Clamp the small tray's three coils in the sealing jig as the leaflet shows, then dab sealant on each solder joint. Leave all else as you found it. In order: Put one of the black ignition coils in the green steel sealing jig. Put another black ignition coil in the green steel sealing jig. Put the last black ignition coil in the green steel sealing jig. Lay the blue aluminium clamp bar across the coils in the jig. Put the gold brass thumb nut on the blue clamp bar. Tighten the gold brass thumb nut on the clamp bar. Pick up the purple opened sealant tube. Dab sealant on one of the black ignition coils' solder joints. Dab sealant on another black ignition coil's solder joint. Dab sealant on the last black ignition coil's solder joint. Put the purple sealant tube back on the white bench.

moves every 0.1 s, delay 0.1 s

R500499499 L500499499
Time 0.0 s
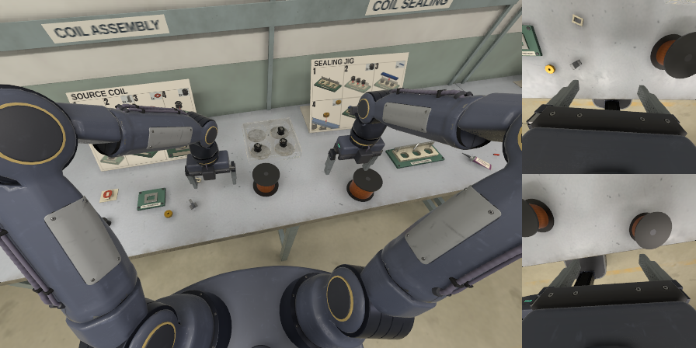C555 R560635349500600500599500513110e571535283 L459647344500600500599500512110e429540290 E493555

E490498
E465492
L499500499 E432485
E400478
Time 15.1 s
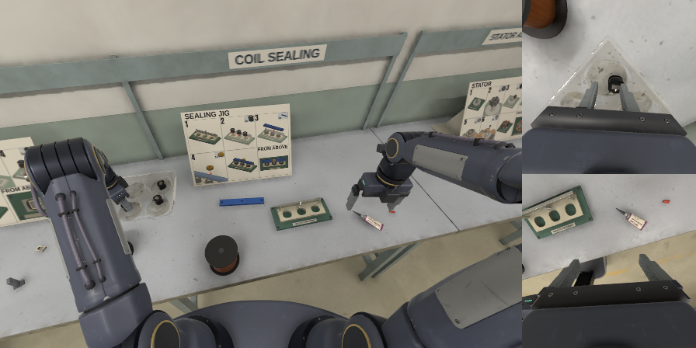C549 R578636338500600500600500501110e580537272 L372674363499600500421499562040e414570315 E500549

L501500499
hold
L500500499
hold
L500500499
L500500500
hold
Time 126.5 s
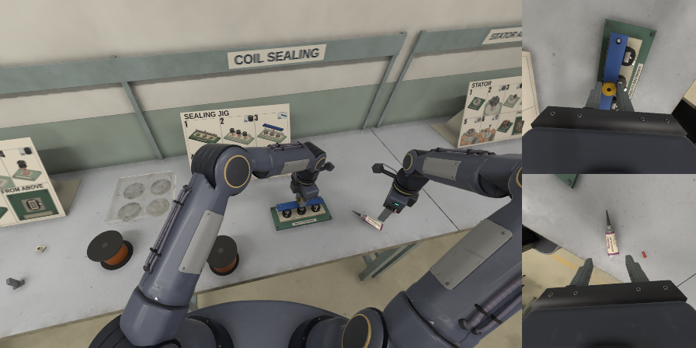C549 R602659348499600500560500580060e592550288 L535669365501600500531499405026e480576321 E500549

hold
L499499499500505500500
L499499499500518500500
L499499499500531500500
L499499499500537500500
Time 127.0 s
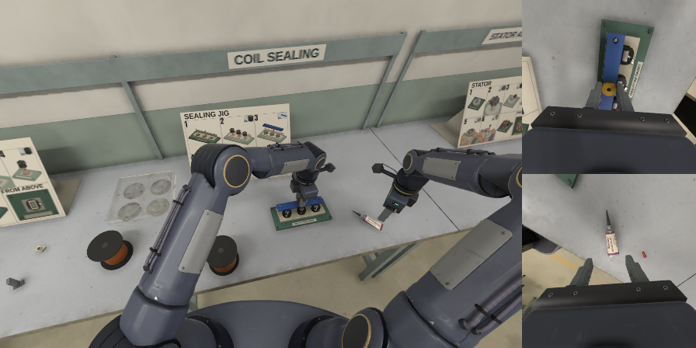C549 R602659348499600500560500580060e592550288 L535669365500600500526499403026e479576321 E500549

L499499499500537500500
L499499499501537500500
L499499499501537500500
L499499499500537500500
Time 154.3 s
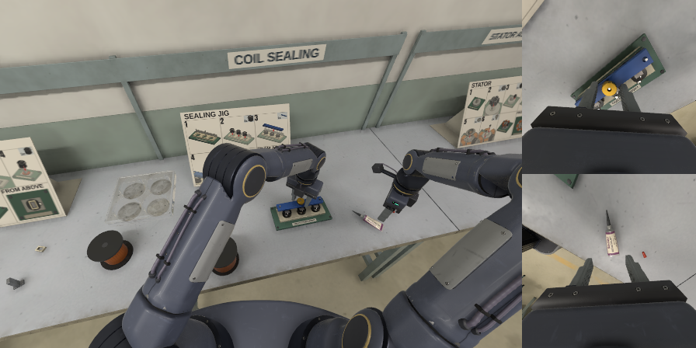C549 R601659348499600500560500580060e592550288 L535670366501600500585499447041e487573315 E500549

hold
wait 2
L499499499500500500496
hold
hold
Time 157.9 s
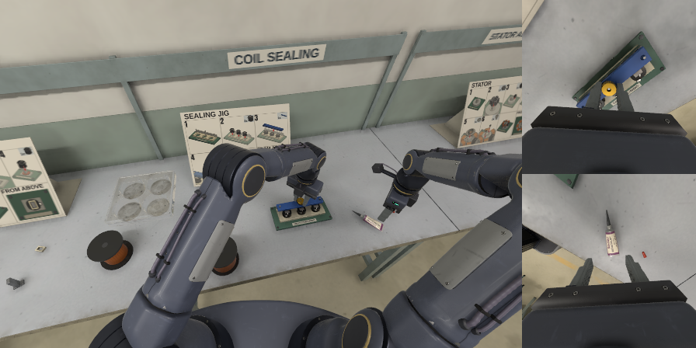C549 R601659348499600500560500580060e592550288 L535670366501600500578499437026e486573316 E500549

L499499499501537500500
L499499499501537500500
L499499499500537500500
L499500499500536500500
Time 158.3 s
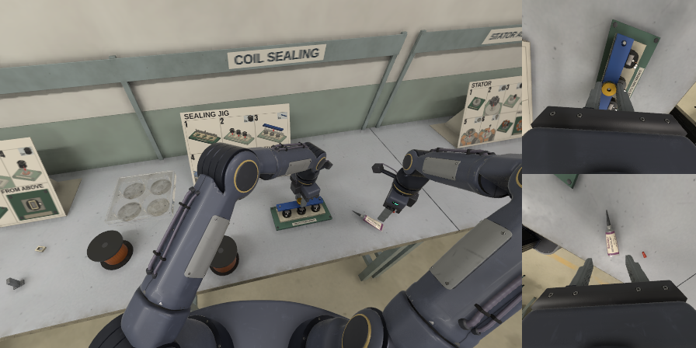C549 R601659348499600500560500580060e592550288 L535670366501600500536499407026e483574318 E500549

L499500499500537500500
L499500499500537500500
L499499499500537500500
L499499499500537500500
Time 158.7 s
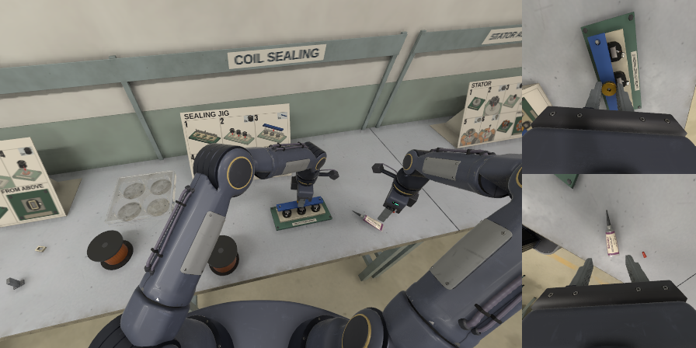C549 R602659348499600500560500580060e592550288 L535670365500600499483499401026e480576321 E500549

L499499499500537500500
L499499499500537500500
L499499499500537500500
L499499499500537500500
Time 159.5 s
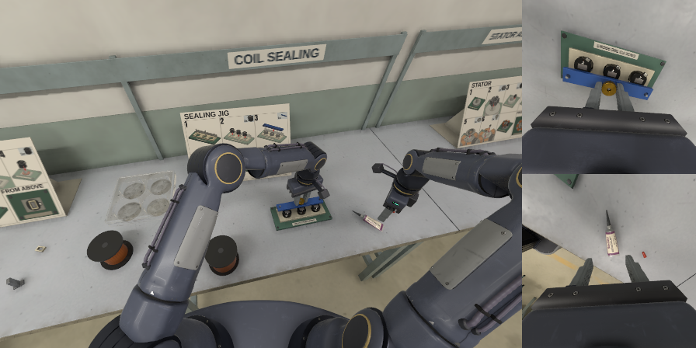C549 R602659348499600500560500580060e592550288 L535670365499600500405499469026e476580324 E500549

L499499499500537500500
L499499499500532499500
L499499499500519499500
hold
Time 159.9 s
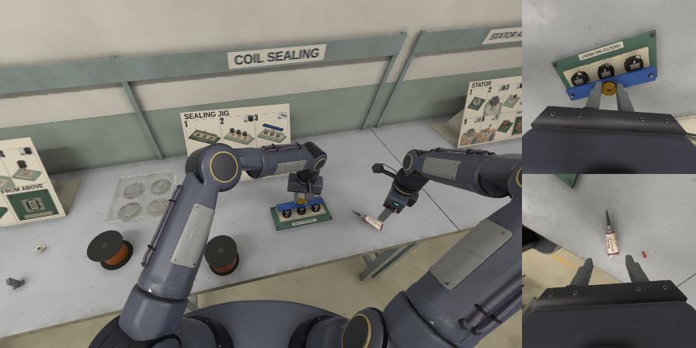C549 R602659348499600500560500580060e592550288 L535670365499600500402499520026e474581326 E500549

hold
L499499499500500500515
hold
hold
hold
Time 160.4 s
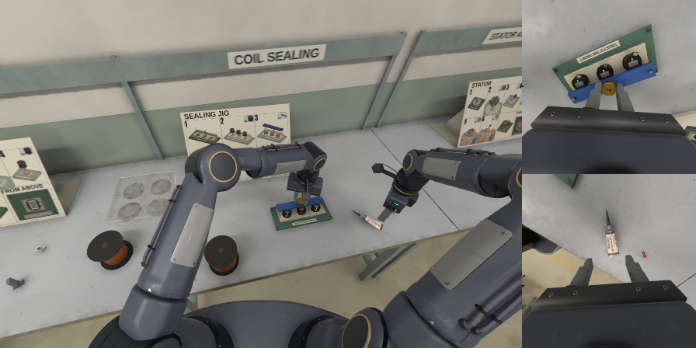C549 R602659348499600500560500580060e592550288 L535670365500600500403500525026e473582326 E500549

hold
hold
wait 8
L499499499501500500496
hold
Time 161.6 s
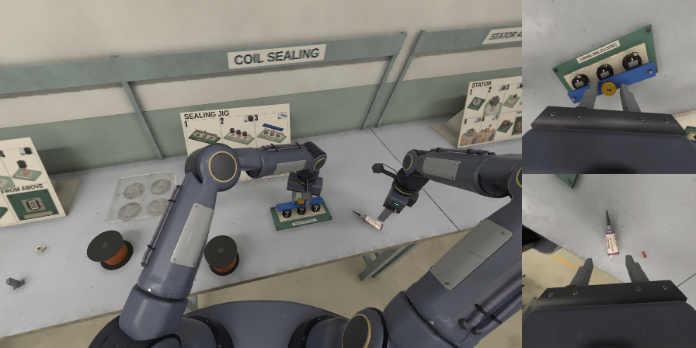C549 R602659348499600500560500580060e592550288 L535670365500600500403500525041e473582326 E500549

hold
hold
hold
L499500499500500500496
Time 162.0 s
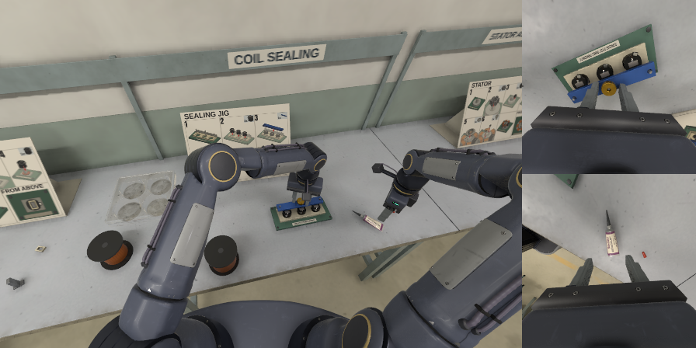C549 R602659348499600500560500580060e592550288 L535670365499600501403499525037e473581326 E500549

hold
L499499499500500500496
hold
L499499499500500499496
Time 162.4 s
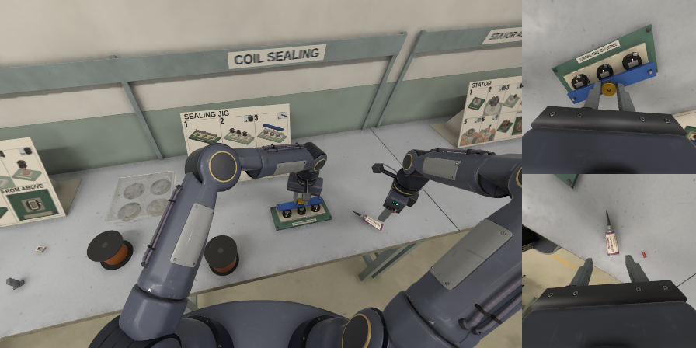C549 R602659348499600500560500580060e592550288 L535670365499600501403499525029e474581326 E500549

hold
L499499499500500500496
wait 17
L499499499500500500515
hold
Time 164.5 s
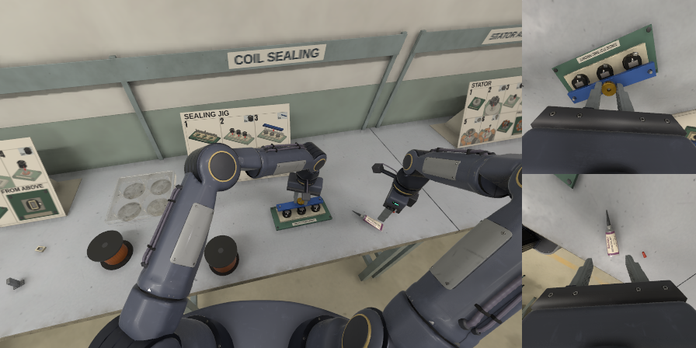C549 R602659348499600500560500580060e592550288 L535670365500600500403500525026e473581326 E500549

hold
hold
hold
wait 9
L499499499500496500500
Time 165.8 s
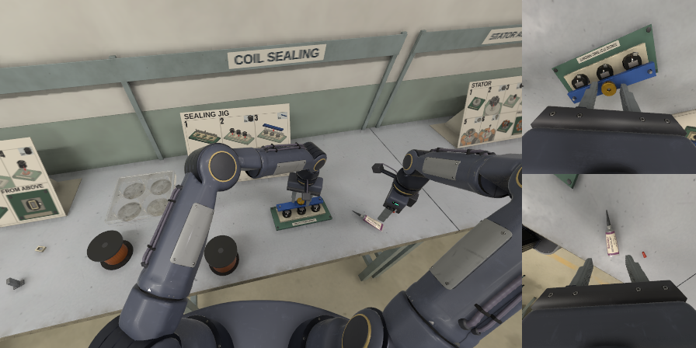C549 R602659348499600500560500580060e592550288 L535670365500600500403500525041e473581326 E500549

L499499499500485500500
L499499499500474500500
L499499499500469500500
L499499499500468500500
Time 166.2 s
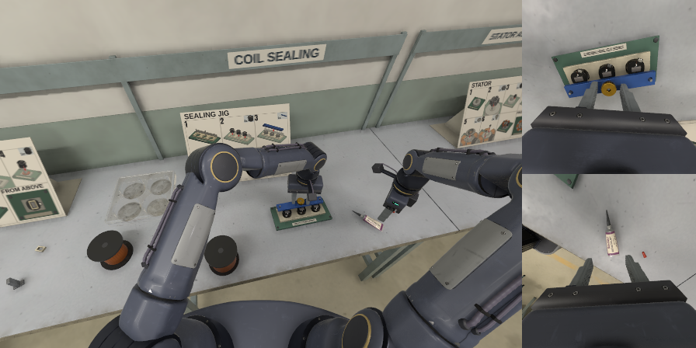C549 R602659348499600500560500580060e592550288 L535670365499600500400499499041e474581325 E500549

L499499499501468500500
L499499499501469500500
L499499499500468500500
L499500499500468499500
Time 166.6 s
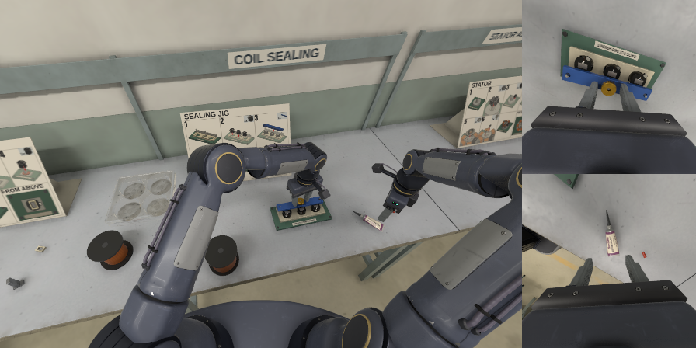C549 R602659348499600500560500580060e592550288 L535670365499600500411500454041e476579324 E500549

L500499499500468499500
L499499499500469500500
L499499500500469500500
L500499499500469500500
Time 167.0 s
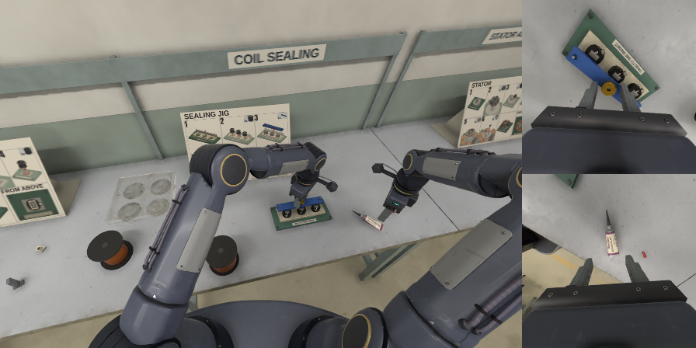C549 R602659348499600500560500580060e592550288 L535670365500600500442500419041e478577322 E500549

L499499499500469500500
L499499499500469500500
L499499499500469500500
L499499499500468500500
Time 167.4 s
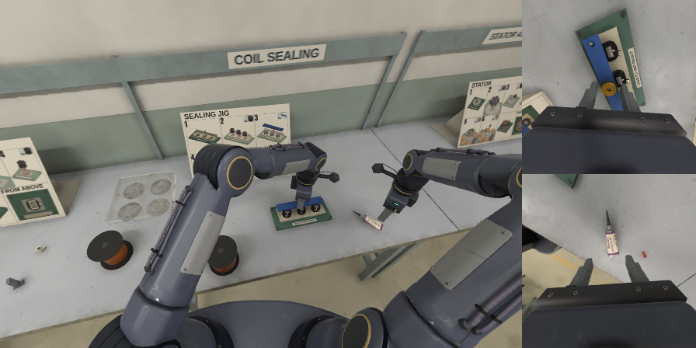C549 R602659348499600500560500580060e592550288 L535670365500600500484500401041e481576320 E500549

L498499499500468500500
L499499499500469500500
L499499499500469500500
L499499499500469500500
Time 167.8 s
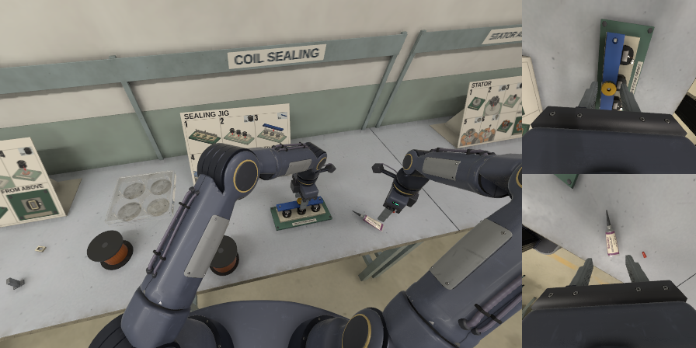C549 R602659348499600500560500580060e592550288 L535670366500600500530500405041e483575318 E500549

L499499499500468500500
L500499499500468499500
L499499499500469499500
L499499499500469500500
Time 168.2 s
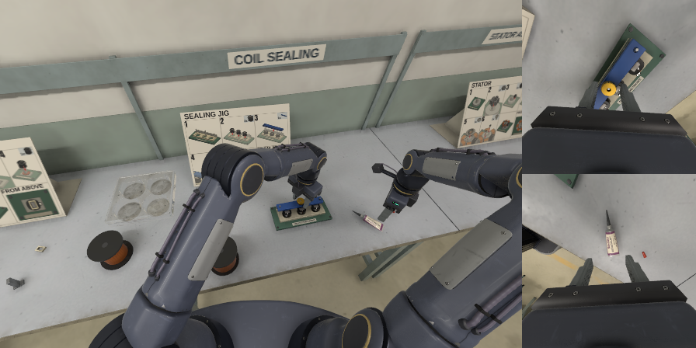C549 R602659348499600500560500580060e592550288 L535670366501600499570499429041e486574316 E500549

L499499498500469500500
L499500498500469500500
L499499499500473500500
L499499499500484500500
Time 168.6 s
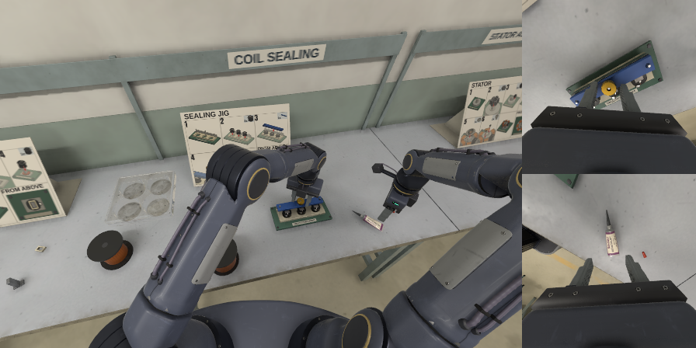C549 R601659348499600500560500580060e592550288 L535670365501600500594499467041e488573314 E500549

hold
hold
L499499500
hold
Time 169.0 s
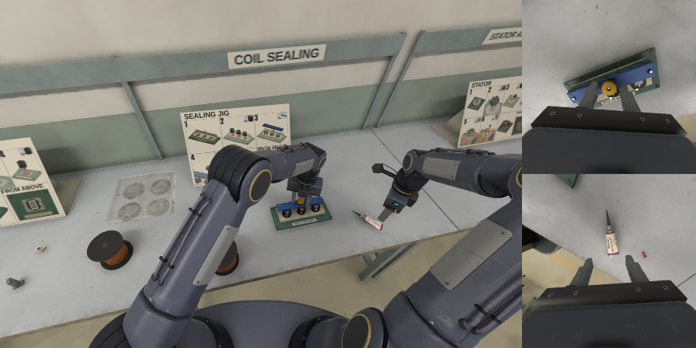C549 R601659348499600500560500580060e592550288 L535670365501600500597499475041e489573314 E500549

hold
hold
L499499499500500500496
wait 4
L499500499500500500496
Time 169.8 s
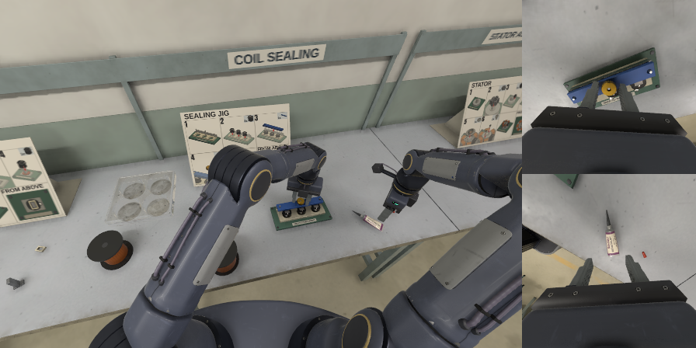C549 R602659348499600500560500580060e592550288 L535670366500600499597499475037e489573314 E500549

hold
L499499499500500500496
hold
L499499499501500500496
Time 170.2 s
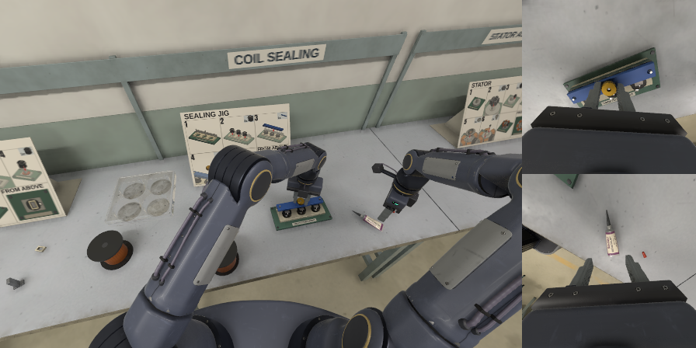C549 R601659348499600500560500580060e592550288 L535670366500600499597500475029e489573314 E500549

hold
L499499499500500500496
hold
hold
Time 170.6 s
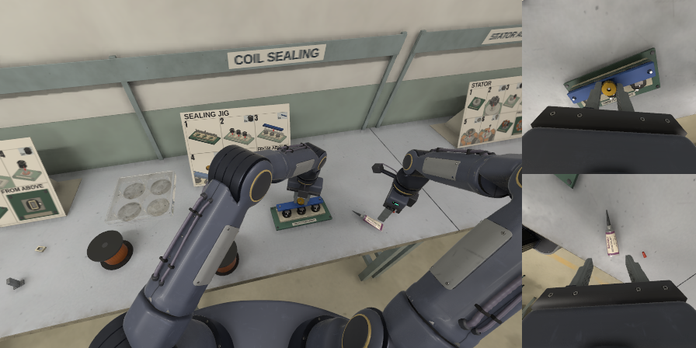C549 R602659348499600500560500580060e592550288 L535670366500600500597500475026e489573314 E500549

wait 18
L499499499500502500500
L499499499500508500500
L499499499500513500500
L499499499500515500500
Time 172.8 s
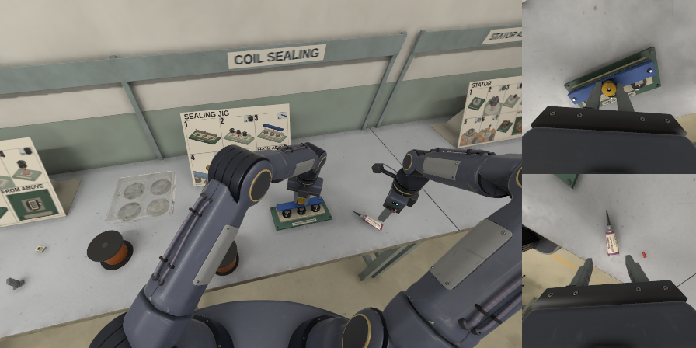C549 R601659348499600500560500580060e592550288 L535670366500600500596500471026e489573314 E500549

L499499499500516500500
L499499499500516500500
L499499499500516500500
L499499499500516500500
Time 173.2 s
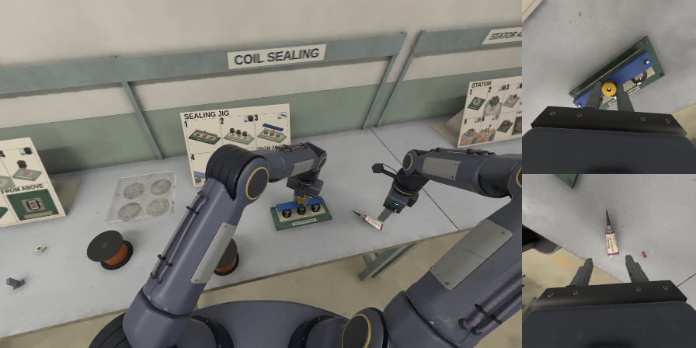C549 R602659348499600500560500580060e592550288 L535670366500600500586500450026e488573315 E500549

L499499499500516500500
L499499499500515500500
L499499499500515500500
L499499499500516500500
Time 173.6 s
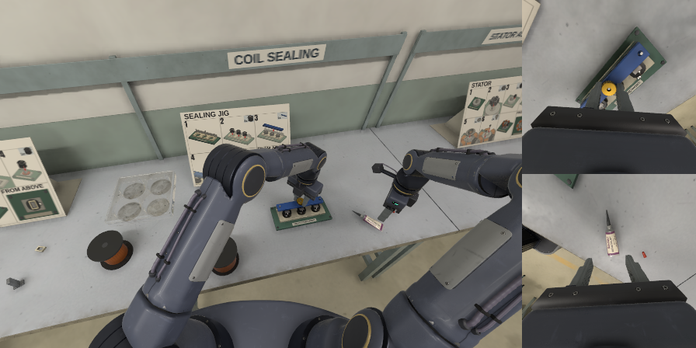C549 R602659348499600500560500580060e592550288 L535670366500600500573500431026e486574316 E500549

L499499499500516500500
L499499499500516500500
L499499499500516500500
L499499499500516500500
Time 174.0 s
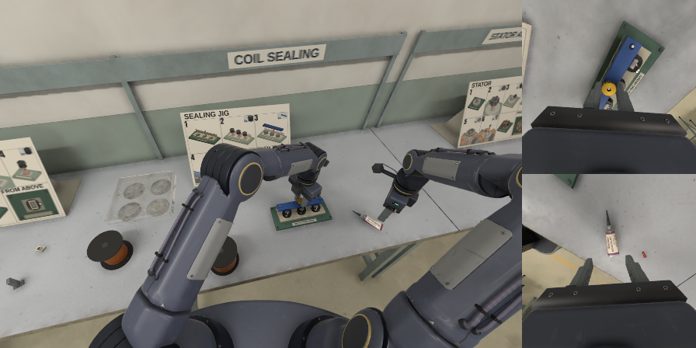C549 R602659348499600500560500580060e592550288 L535670366500600500555500416026e485574317 E500549

L499499499500515500500
L499499499500515500500
L499499499500514500500
L499499499500508500500
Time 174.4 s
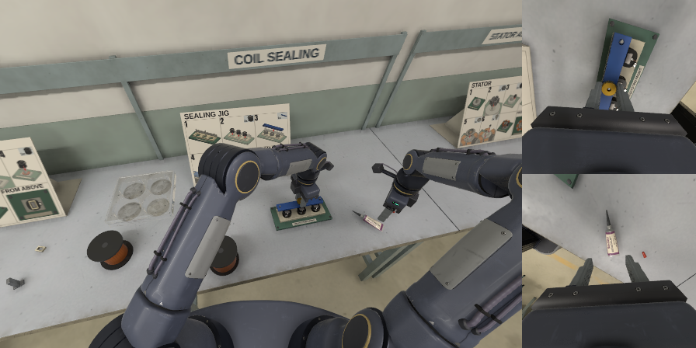C549 R601659348499600500560500580060e592550288 L535670366500600500534500406026e484574318 E500549

hold
hold
L499499499500505500500
L499499499500518500500
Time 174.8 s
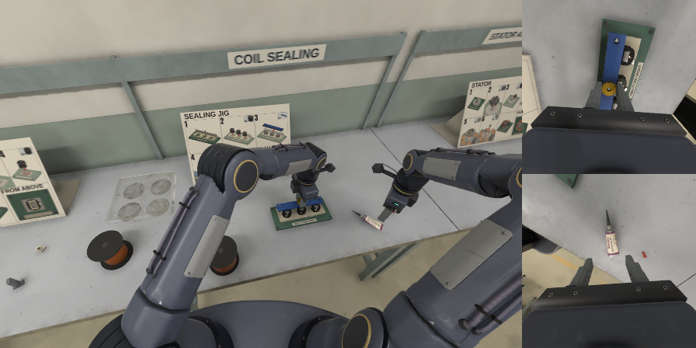C549 R602659348499600500560500580060e592550288 L535670366500600500527500404026e483575318 E500549

L499499499500530500500
L499499499500536500500
L499499499500537500500
L499499499500537500500
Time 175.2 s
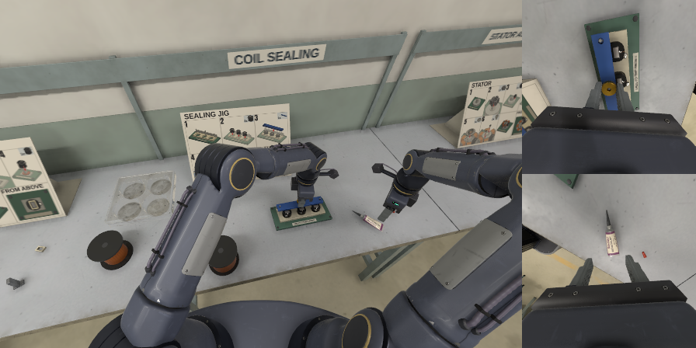C549 R602659348499600500560500580060e592550288 L535670365499600500490500401026e481576320 E500549

L499499499500536500500
L499499499500537500500
L499499499500536500500
L499499499500537500500
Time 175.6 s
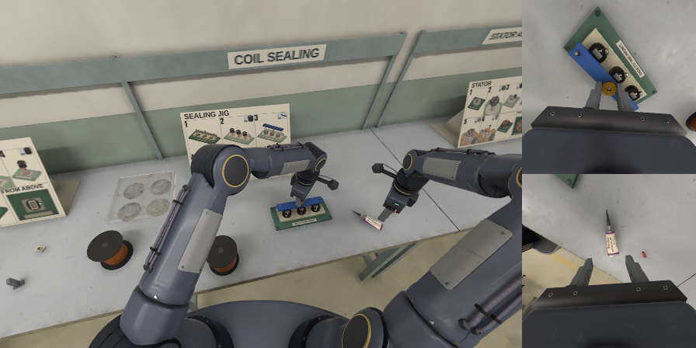C549 R602659348499600500560500580060e592550288 L535670365499600500440500420026e479577322 E500549

L500499499500537500500
L500499499500536500500
L499499499500536500500
L499499499500537500500
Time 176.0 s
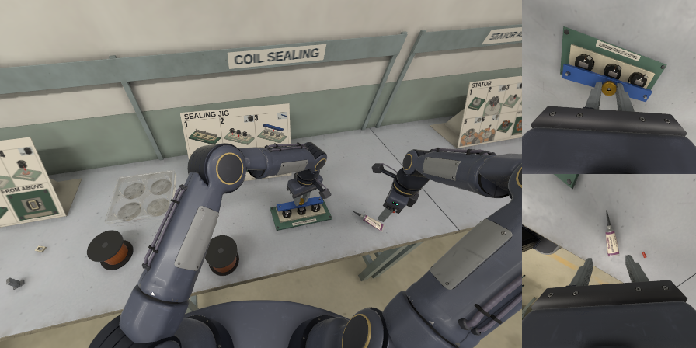C549 R602659348499600500560500580060e592550288 L535670365499600501407500462026e476579324 E500549

L499499499500537500500
L499499499500538500500
L499499499500536500500
L499499499500537500500
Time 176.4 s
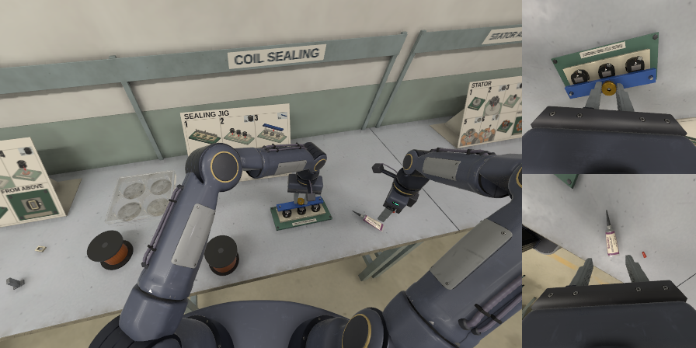C549 R602659348499600500560500580060e592550288 L535670365500600501401500516026e474581325 E500549

L499499499500533500500
L499499499500519500500
hold
hold
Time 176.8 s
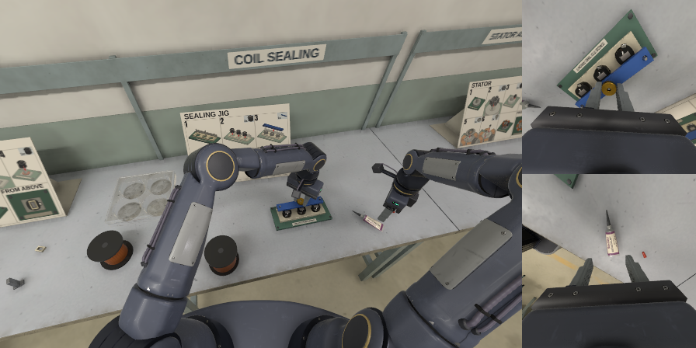C549 R602659348499600500560500580060e592550288 L535670365500600501417499556026e472583327 E500549

L499499499500500500515
hold
hold
hold
hold
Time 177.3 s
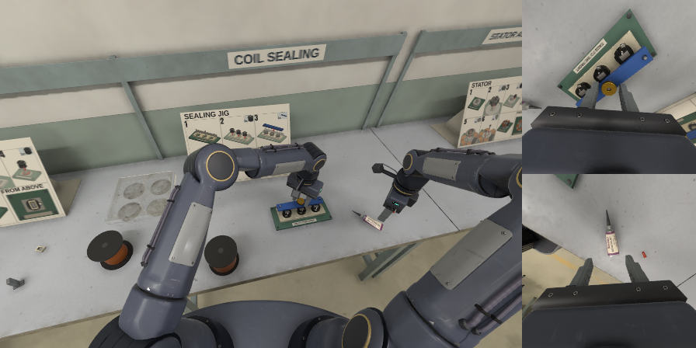C549 R602659348499600500560500580060e592550288 L535670365500600501418499557041e472583327 E500549

hold
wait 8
L499499499500496500500
L499499499500485500500
L499499499500474500500
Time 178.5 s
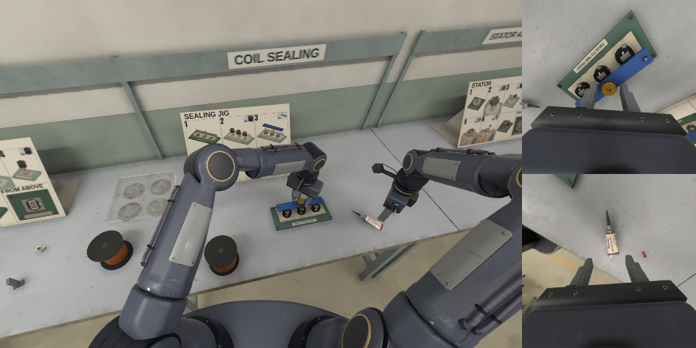C549 R602659348499600500560500580060e592550288 L535670365500600501416499555041e472583327 E500549

L499499499500469500500
L499499499501468500500
L499499499501468500500
L499499499500468500500
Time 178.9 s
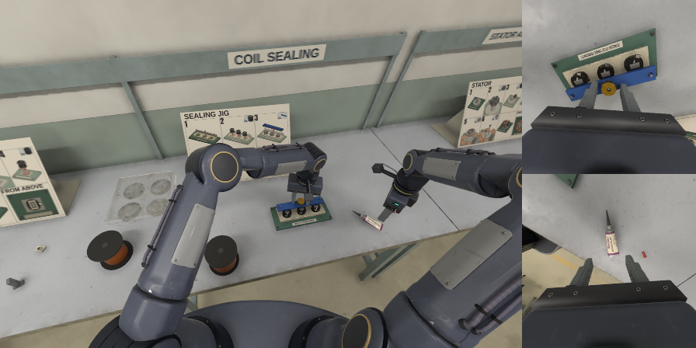C549 R602659348499600500560500580060e592550288 L535670365499600501401499510041e474581325 E500549

L499499499500469499500
L500499500500469500500
L499499499500468500500
L499500499500468500500
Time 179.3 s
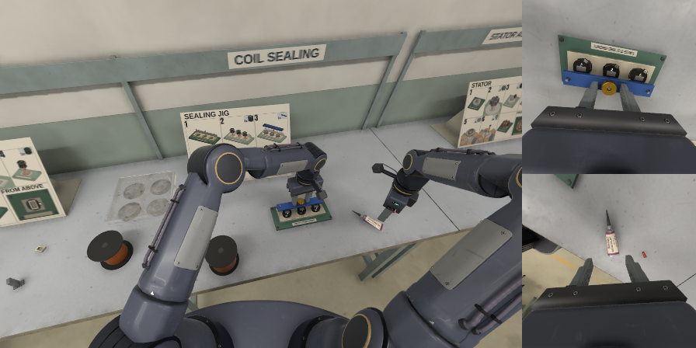C549 R602659348500600500560500580060e592550288 L535670365499600501405500470041e476579324 E500549

L499499499500469500500
L499499499500468500500
L499499499500468500500
L499499498500469500500
